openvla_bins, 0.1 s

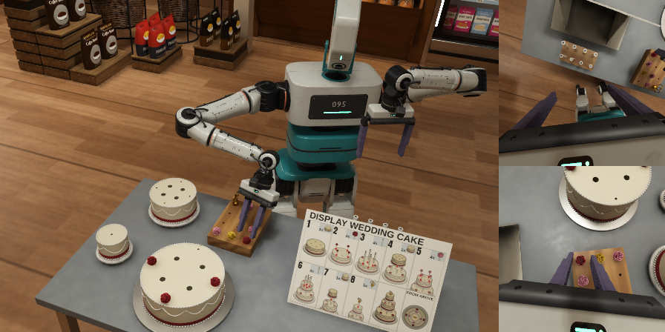R -9 220 1551, -28 93 25, -81 -37 46, 42. L 419 -43 1475, -4 81 59, -99 3 -12, 128. Base. Camera 1979, 4 -81 -59

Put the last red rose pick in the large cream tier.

128 130 129 128 128 128 83 128 128 128 128 128 128 255 128 128 128
